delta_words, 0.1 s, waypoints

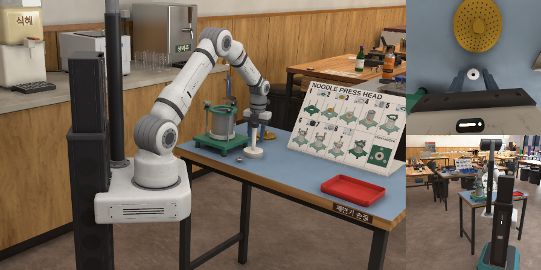R 243 636 1876, 0 100 -1, 89 0 -45, 44. Base. Camera 656, 1 32 95, 100 -3 0

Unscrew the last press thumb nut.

R left 10 up 60 cw 8 B500500500
